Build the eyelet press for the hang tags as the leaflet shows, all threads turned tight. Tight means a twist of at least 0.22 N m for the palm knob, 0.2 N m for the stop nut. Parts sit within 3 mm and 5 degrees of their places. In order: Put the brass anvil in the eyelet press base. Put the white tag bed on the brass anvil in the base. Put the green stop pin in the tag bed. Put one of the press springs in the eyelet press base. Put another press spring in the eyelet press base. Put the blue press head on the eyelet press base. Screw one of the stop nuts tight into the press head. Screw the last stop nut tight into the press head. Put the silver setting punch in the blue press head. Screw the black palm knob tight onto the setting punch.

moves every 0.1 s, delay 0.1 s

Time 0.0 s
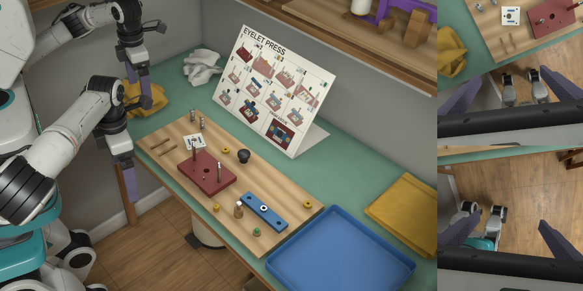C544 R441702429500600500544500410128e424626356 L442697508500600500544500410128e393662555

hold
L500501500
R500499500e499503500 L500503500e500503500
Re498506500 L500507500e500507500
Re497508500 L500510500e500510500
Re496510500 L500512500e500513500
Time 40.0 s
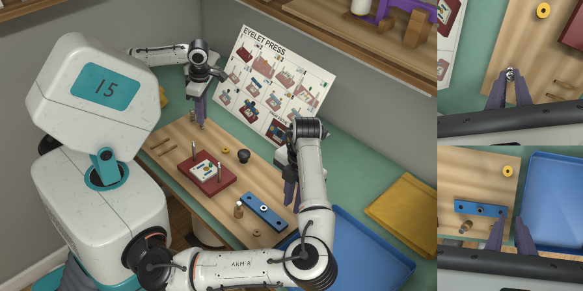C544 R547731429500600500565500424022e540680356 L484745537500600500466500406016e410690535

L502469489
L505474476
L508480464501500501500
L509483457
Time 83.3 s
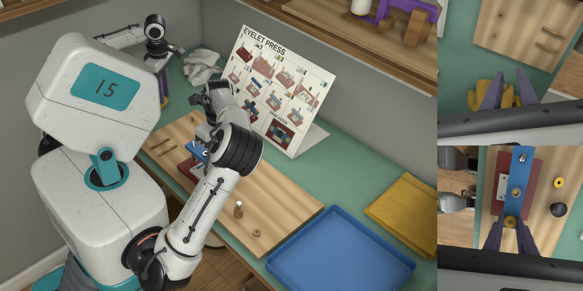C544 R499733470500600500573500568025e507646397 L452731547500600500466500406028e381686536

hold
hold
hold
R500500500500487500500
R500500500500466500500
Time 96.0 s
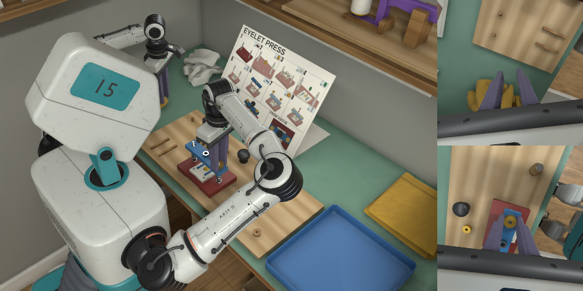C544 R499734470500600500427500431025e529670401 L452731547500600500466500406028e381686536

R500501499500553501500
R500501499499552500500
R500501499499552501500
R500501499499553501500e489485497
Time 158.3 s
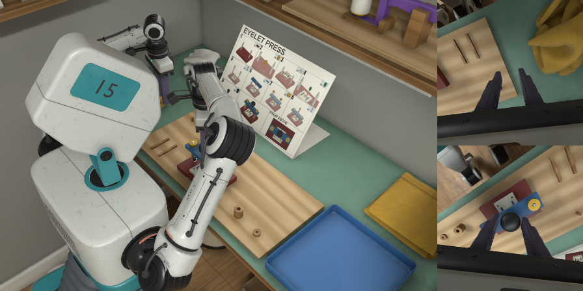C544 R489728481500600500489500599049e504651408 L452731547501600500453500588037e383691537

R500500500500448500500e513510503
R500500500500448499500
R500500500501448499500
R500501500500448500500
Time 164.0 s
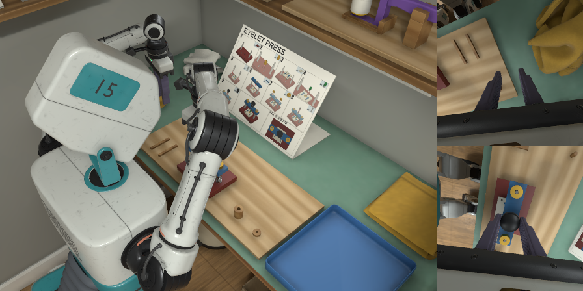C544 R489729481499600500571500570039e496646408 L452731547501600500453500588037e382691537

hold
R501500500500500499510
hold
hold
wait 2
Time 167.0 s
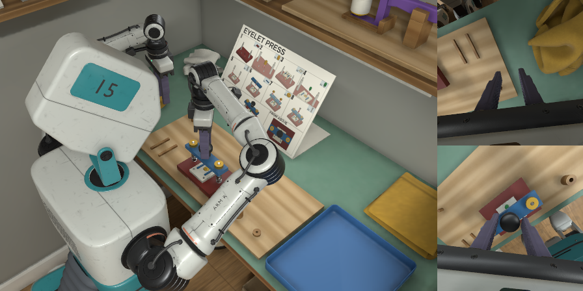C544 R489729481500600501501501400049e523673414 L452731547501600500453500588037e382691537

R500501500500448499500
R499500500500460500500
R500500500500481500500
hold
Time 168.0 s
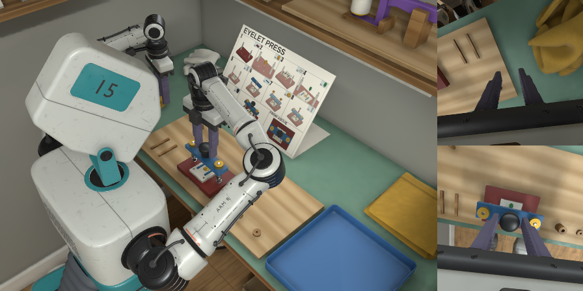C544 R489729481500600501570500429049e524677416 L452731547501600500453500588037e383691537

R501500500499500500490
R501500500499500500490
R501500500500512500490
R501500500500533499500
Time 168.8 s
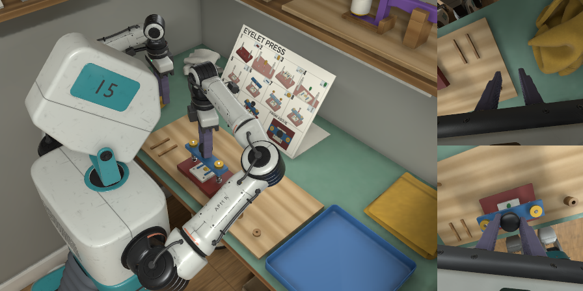C544 R489729481500600501517501401039e523674415 L452731547501600500453500588037e383691537

R501500499499552500500
R501500499499552500500
R501500499499553500500e492486497
R501500499499553500500
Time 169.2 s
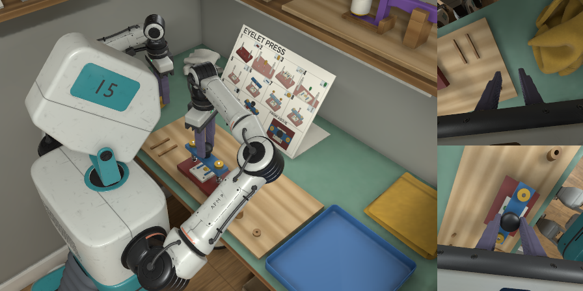C544 R489729481500600501442501418039e521669413 L452731547501600500453500588037e383691537

R501500499499553500500
R500500499499553501500
R500500499499552501500e490486497
R500500499499552501500
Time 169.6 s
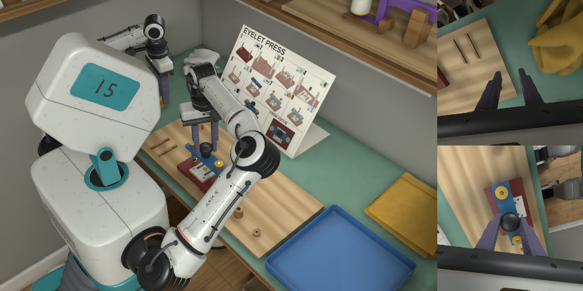C544 R489729481501600501401501484039e518663411 L452731547501600500453500588037e382691537

R500500499499553501500
R500500500500553501500
R500500500500553501500
R500500500500552501500e486486496
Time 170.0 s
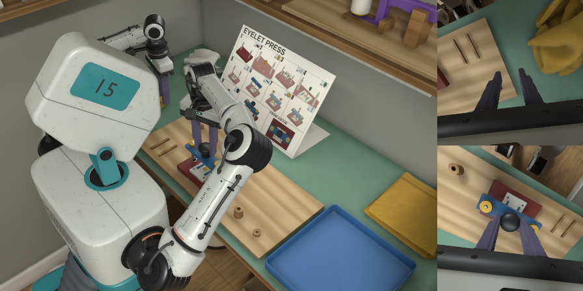C544 R489729481501600500419501558039e513658410 L452731547501600500453500588037e382691538

R500500500501552501500
R500500500501552501500
R500500500501552500500
R500500500501552500500
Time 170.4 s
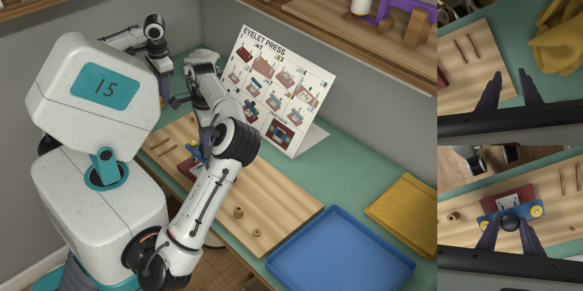C544 R489729481500600499484501599039e506652409 L452731547500600500453500588037e382691537

R500500500501552500500
R500500500501552500500e478488497
R501500500501540499500
R501500500500519499500
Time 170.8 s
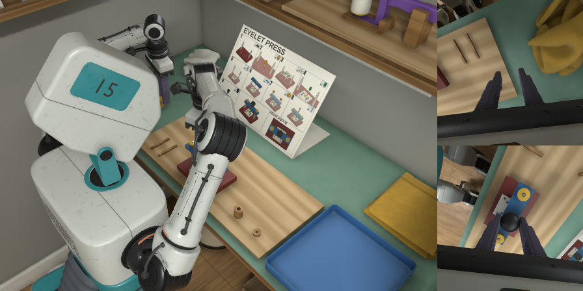C544 R489729481499600500559501581039e499647408 L452731547500600500453500588037e382691537

R501500500500505499500
hold
hold
R501500500500500499510
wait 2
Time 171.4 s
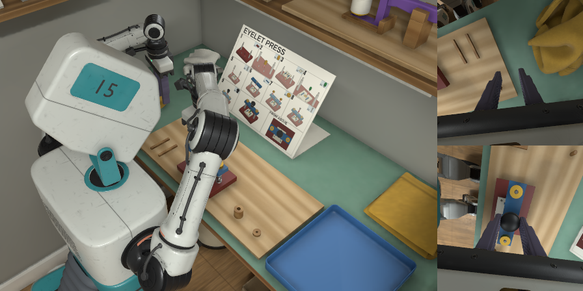C544 R489729481499600500572501570039e496646408 L452731547501600500453500588037e382691537

hold
hold
R499500500
R499500500500488500500
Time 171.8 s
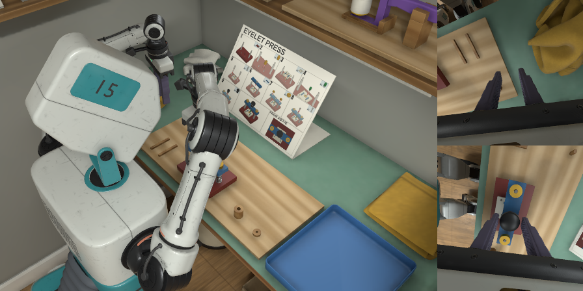C544 R489729481500600500572500570049e496646408 L452731547501600500453500588037e383691537

R499500500500467500500
R500500500500453500500
R501500500500449500500
R500500500500448500500
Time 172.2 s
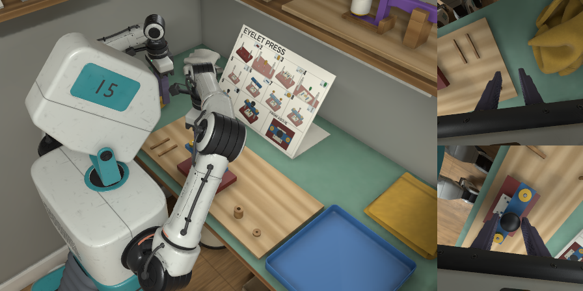C544 R489729481500600500537500593049e501649408 L452731547501600500453500588037e383691537

R500500500500448500500
R500500500500448500500e515511501
R500501500500448500500
R500501500500448500500
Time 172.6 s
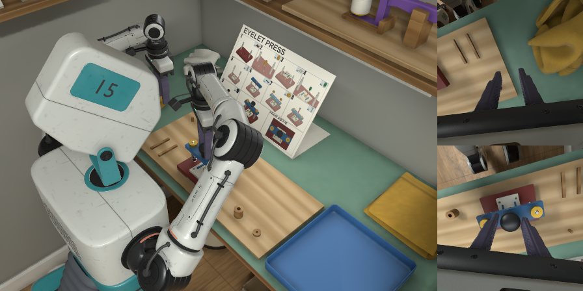C544 R489729481500600500461500592049e509654409 L452731547501600500453500588037e382691537

R500500500500448500500
R500500500500448500500
R500500500500448500500e510511503
R500500500500448500500
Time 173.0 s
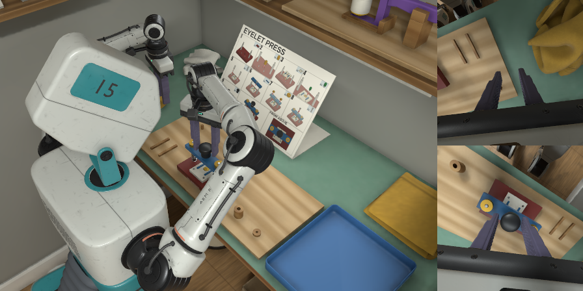C544 R489729481501600500407500537049e515660410 L452731547501600500453500588037e382691537

R500500500500448500500
R500501500500448500500
R500500500500448500500
R500500500500448500500e506511504
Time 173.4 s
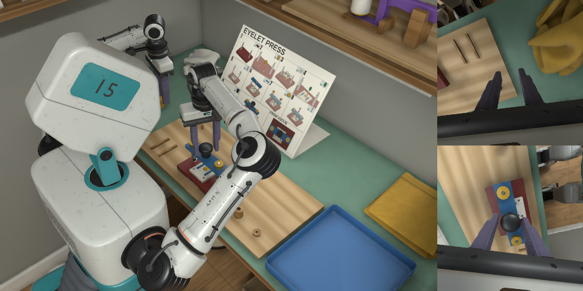C544 R489729481500600500408501460049e519666412 L452731547501600500453500588037e382691537

R500500500500448500500
R500500500500449500500
R500500500499448500500
R500500500500448500500e503509504
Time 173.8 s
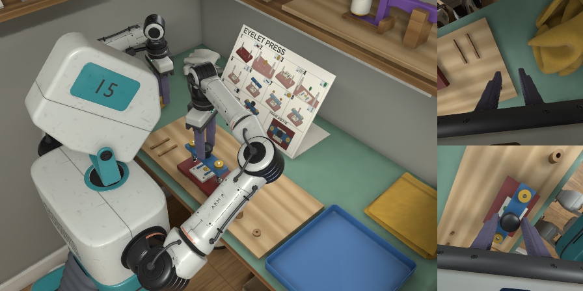C544 R489729481500600501463501407049e522671414 L452731547501600500453500588037e382691537

R499500500500448500500
R500500499500448500500
R500501500500448500500
R500501500500460500500
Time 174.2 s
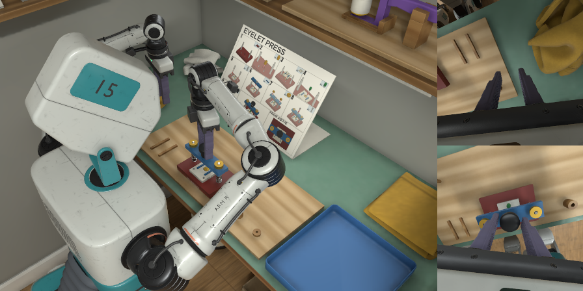C544 R489729481500600500539500408049e523675415 L452731547501600500453500588037e382691537

R499500500500480500500
hold
hold
R500500500500501499460
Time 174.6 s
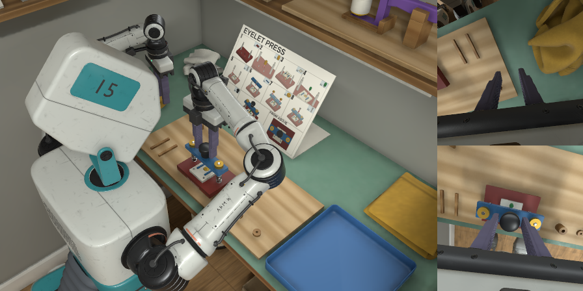C544 R489729481500600500570501429049e524678416 L452731547501600500453500588037e382691537

R500500500500501499460
R500500500500500500460
hold
hold
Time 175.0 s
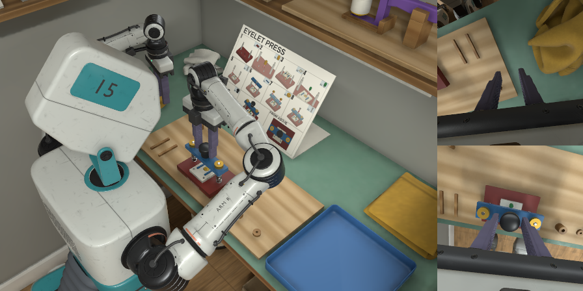C544 R489729481500600500570500428049e524678416 L452731547501600500453500588037e382691537

R501500500500500500490
R501500500500504500490
R501500500500523500490
R501500500500544500500e497489496
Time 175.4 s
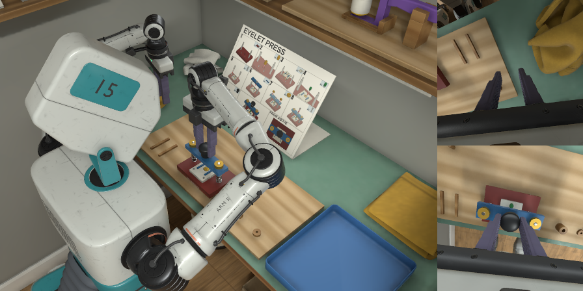C544 R489729481500600500568500427040e524678416 L452731547501600500453500588037e382691537

R501500500500554500500
R501500500500556500500
R501500500500556500500
R501500500500555500500e495487495
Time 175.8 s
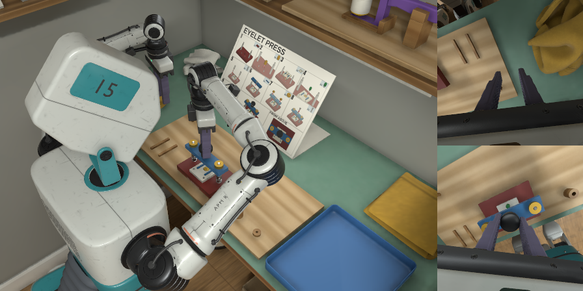C544 R489729481500600500503500400039e523673415 L452731547501600500453500588037e382691537

R501500500500555500500
R501500499500556500500
R501500499500556500500
R501500499500556500500e491485495
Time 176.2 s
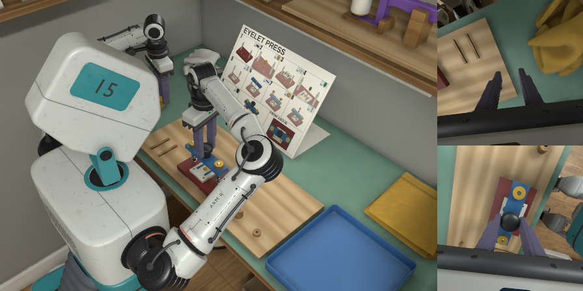C544 R489729481500600501428501430039e520668413 L452731547501600500453500588037e382691537

R501500499500556500500
R501500499500556501500
R500500499500556501500
R500500499499556501500e487485496
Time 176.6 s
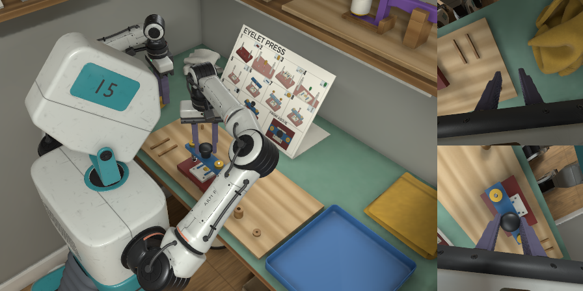C544 R489729481501600501400500506039e517662411 L452731547501600500453500588037e382691537

R500500499499555501500
R500500499500555501500
R500500499500556501500
R500500500500556500500
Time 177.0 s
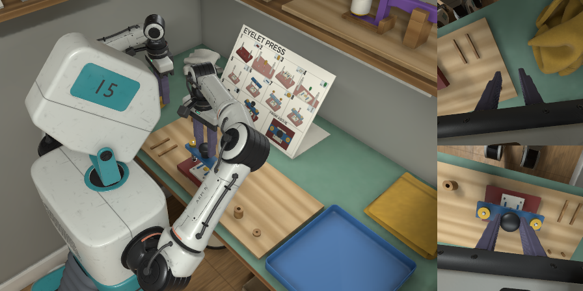C544 R489729481500600500437500578039e511656410 L452731547501600500453500588037e383691537

R500500500500555500500
R500500500501551500500e482485496
R500500500501532500500
R500500500501512500500
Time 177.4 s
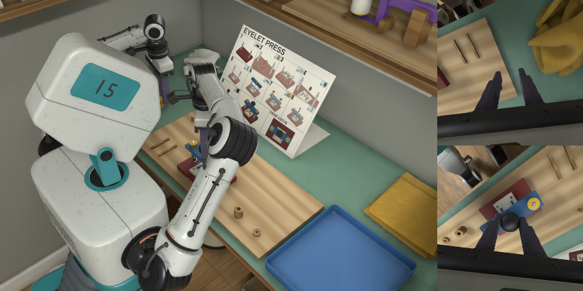C544 R489729481500600500513500599039e504651408 L452731547500600500453500588037e383691537

hold
hold
R500500500500513500500
R500500500500523500500
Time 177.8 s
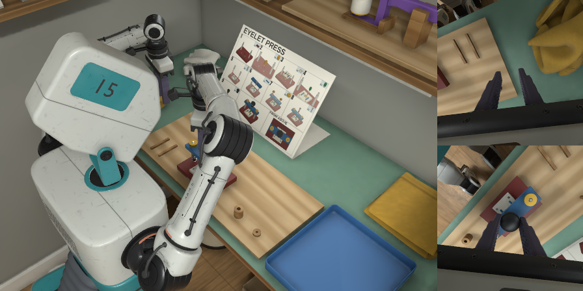C544 R489729481500600500522500598039e503650408 L452731547500600500453500588037e382691537

R500500500500517500500
R500500500500507500500
hold
hold
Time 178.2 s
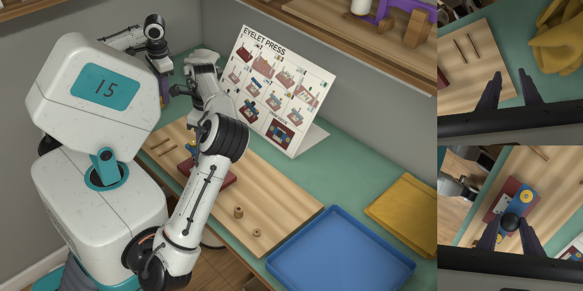C544 R489729481500600500541500591039e501649408 L452731547500600500453500588037e382691537

R500500500500502500520
hold
hold
hold
hold
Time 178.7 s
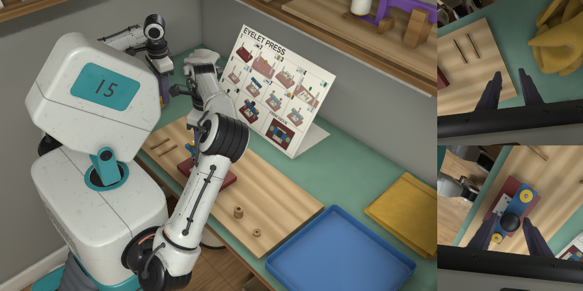C544 R489729481500600500542500591059e501649408 L452731547501600500453500588037e382691537

hold
R501493499
R502482498
R507477489
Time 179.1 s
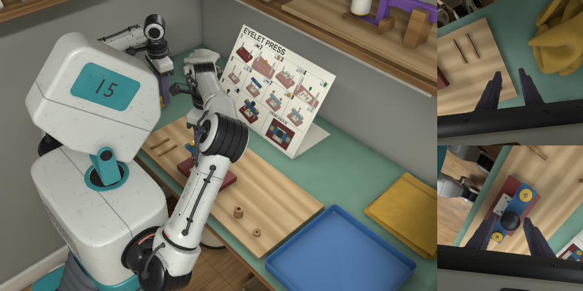C544 R489727481500600500543500591059e501648408 L452731547500600500453500588037e382691537

R517480475
R525486464
R529492459
R529496457e525501457
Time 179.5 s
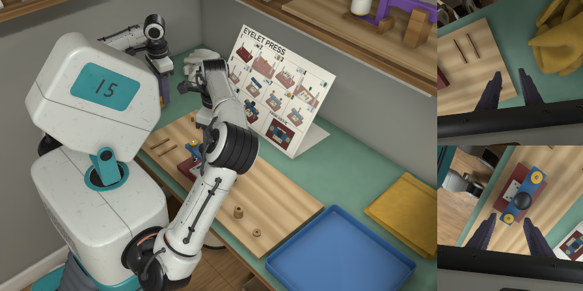C544 R498719469500600501543500591059e505645397 L452731547501600500453500588037e382691537

R529497457e527506457
R529498458e528512458
R529498458e523514459
R525498463e517513464
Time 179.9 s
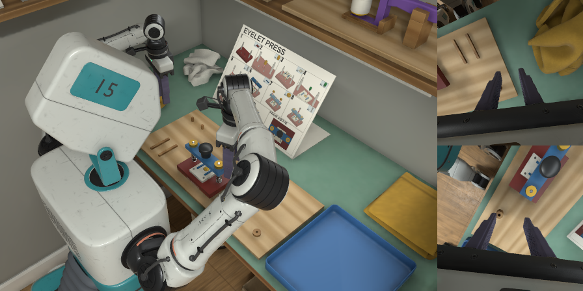C544 R510718451499600501542499591059e516647378 L452731547501600500453500588037e382691537

R519498472e515513473
R512498483e511511485
R505500493e505506495
hold
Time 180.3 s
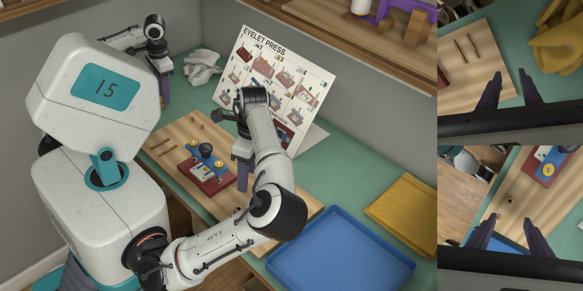C544 R518717440500600501542500591059e523653365 L452731547501600500453500588037e382691537

R500500500
hold
hold
hold
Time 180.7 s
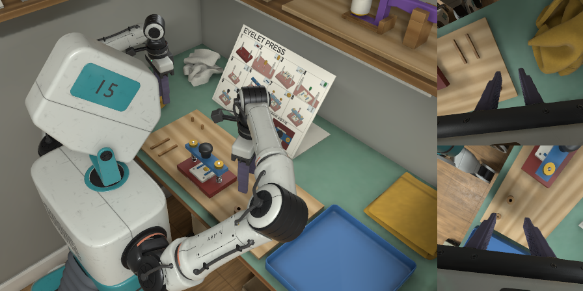C544 R518718440500600500542500591059e524653365 L452731547501600500453500588037e382691537

hold
hold
hold
hold
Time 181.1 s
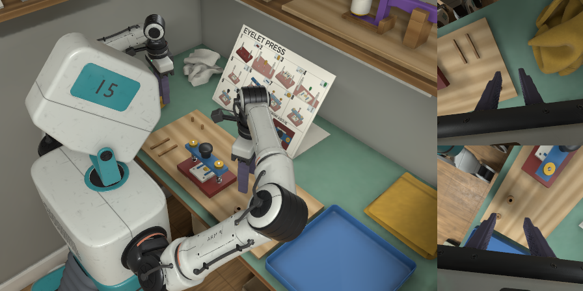C544 R518718440500600500543500591059e524653365 L452731547501600500453500588037e383691537

hold
hold
hold
hold
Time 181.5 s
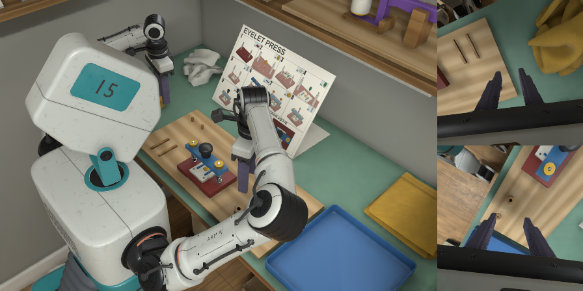C544 R518718440500600500543500591059e524653365 L452731547501600500453500588037e383691537

done
